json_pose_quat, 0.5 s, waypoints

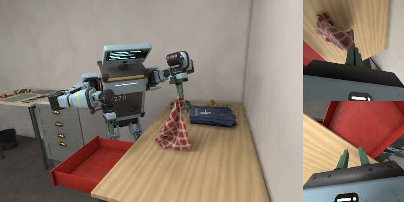R 494 -194 984, 0 0 -100, -99 -12 0, 30. L 594 206 1162, 26 6 -96, 94 23 26, 3. Base. Camera 1502 -316 1448, -90 34 -29, 37 93 -5
{"right": {"position": [0.494, -0.194, 0.984], "rotation": [0.002, -0.748, 0.664, -0.001], "gripper": 0.030}, "left": {"position": [0.594, 0.206, 1.162], "rotation": [0.085, 0.612, 0.780, 0.102], "gripper": 0.003}, "base": [0.000, 0.000, 0.000]}

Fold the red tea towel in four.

{"right": {"position": [0.494, -0.194, 0.985], "rotation": [0.003, -0.748, 0.664, -0.001]}, "left": {"position": [0.568, 0.226, 1.248], "rotation": [0.119, 0.603, 0.775, 0.146], "gripper": 0.000}}
